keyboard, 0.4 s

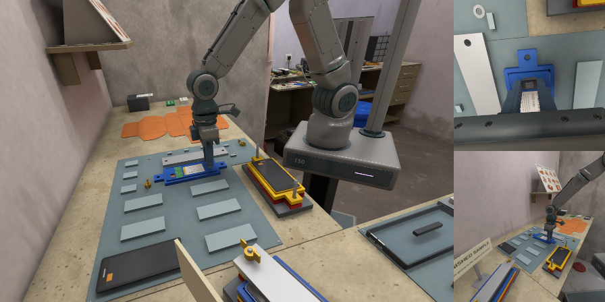R -69 338 580, 0 100 0, 31 0 -95, 23. Base. Camera 371, -2 47 88, 100 4 0

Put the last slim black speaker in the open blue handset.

> f7 x5
